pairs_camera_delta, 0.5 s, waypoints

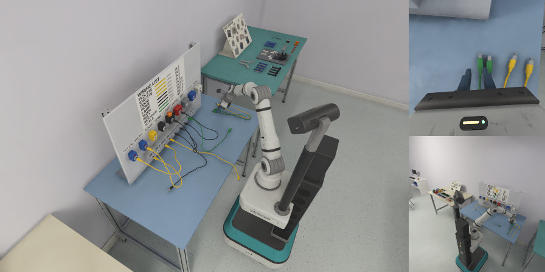R 106 -201 1872, -45 51 73, 31 -68 66, 26. Base. Camera 1254, 0 -69 -72

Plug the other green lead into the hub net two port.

position x=-28 y=-14 z=+10 rotation rx=+0.3 ry=-1.9 rz=-2.1 | base forward=+0 left=+0 turn_left=+0.0
